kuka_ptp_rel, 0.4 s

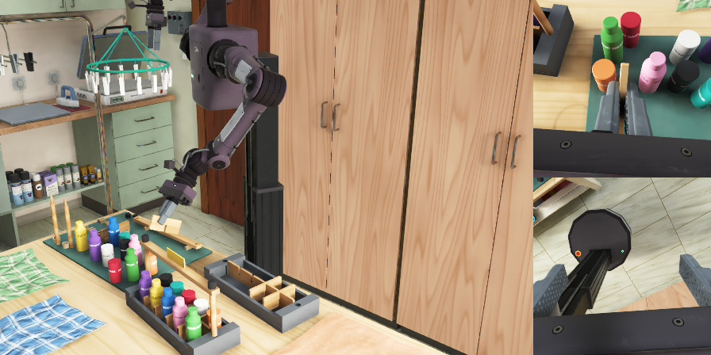R joints 46 142 13 140 -81 73 133, 223 -283 565, 12 6 -99, 2 -100 -6, 110. L joints 1 88 -68 125 35 -53 -98, 369 405 146, 65 34 -68, 40 -91 -7, 5. Torso joints 925. Base. Camera 637 1920 827, -35 -87 -34, -93 37 0

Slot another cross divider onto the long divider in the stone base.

L: PTP_REL {A1 -1.52, A2 13.19, A3 -2.00, A4 -2.36, A5 -14.12, A6 8.26, A7 17.46}
L: GRIP(0.0)
